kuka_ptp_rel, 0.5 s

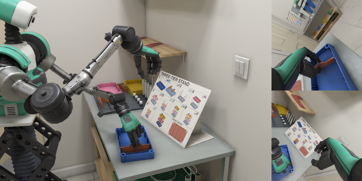R joints 75 50 -44 97 81 -76 -1, 553 -176 398, 12 11 -99, 75 64 16, 29, tips 15 25 124, 21 69 125, 4 69 125, -12 70 122, -28 72 109. L joints 45 9 -61 77 47 -49 -34, 500 -125 52, 30 -3 -95, -16 98 -8, 15, tips 15 -31 124, 24 -59 127, 6 -62 125, -10 -42 57, -22 -42 53. Torso joints 325. Base. Camera 380 -1168 694, 12 93 -34, 99 -14 -4

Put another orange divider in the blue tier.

R: PTP_REL {A1 0.02, A2 -0.02, A3 -0.01, A4 0.03, A5 -0.03, A6 -0.01, A7 0.05}
R: GRIP(29.8)
L: PTP_REL {A1 0.39, A2 2.92, A3 1.56, A4 9.07, A5 -1.79, A6 -5.55, A7 5.70}
L: GRIP(17.6)
L: SET_index({index_x -0.3, index_y 2.5, index_z 0.5})
L: SET_ring({ring_x 0.1, ring_y 1.1, ring_z 5.2})
L: SET_little({little_x 0.4, little_y 1.8, little_z 4.6})
